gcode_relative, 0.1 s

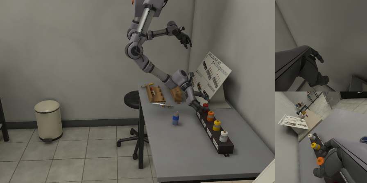R 292 -496 136, 88 -29 -39, -46 -76 -47, 49, tips 15 15 125, 23 77 126, 5 80 125, -11 40 66, -27 38 59. L 388 301 253, 36 -30 -88, -64 -77 0, 28, tips 15 -17 125, 23 -76 126, 5 -43 74, -11 -40 66, -27 -38 59. Base. Camera -218 -1799 826, 9 91 -42, 100 -9 1

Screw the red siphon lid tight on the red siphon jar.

T1 G91 G1 X1.3 Y3.4 Z-0.6 A2.4 B1.1 C-2.6 S45.6
T1 M100 (thumb) 0.0 6.3 -1.0
T1 M100 (index) -0.5 -2.8 -0.9
T1 M100 (middle) 0.0 -2.5 -1.0
T1 M100 (ring) 0.1 0.0 -1.1
T2 G91 G1 X0.0 Y0.0 Z0.0 A0.0 B0.0 C0.0 S27.8
